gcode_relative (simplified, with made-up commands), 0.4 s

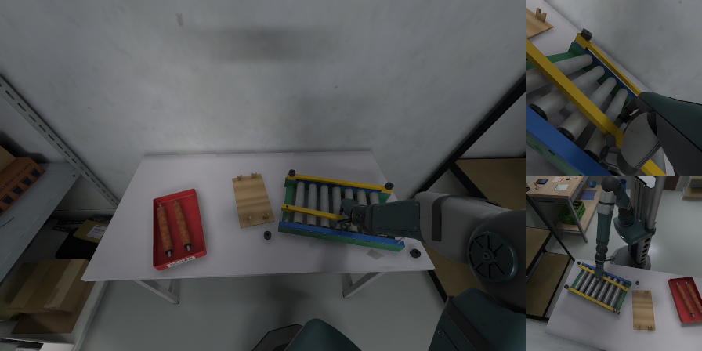R 457 315 66, 0 0 -100, 80 60 0, 5, tips 18 32 107, 18 60 108, 7 44 65. Base. Head 48 49. Camera -7 231 742, 44 49 -75, 74 -67 0

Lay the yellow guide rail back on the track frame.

G91 G1 X-3.6 Y-2.1 Z37.8 A0.0 B0.0 C0.0 S0.0
M100 (middle) 0.0 1.0 -0.6
